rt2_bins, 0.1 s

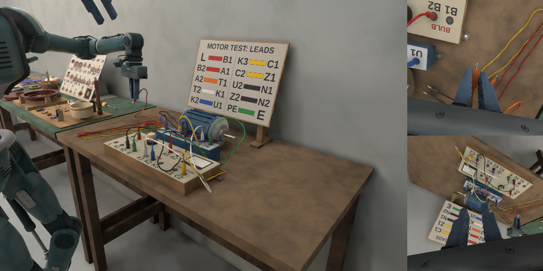R 426 -195 468, 35 34 -87, -93 19 -31, 20. L 408 296 178, -6 -5 -100, -66 75 0, 11. Base. Camera 556 -858 456, 11 92 -37, 99 -11 0

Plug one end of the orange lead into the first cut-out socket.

0 128 128 128 128 128 128 208 143 112 127 141 115 128 255 128 128 128
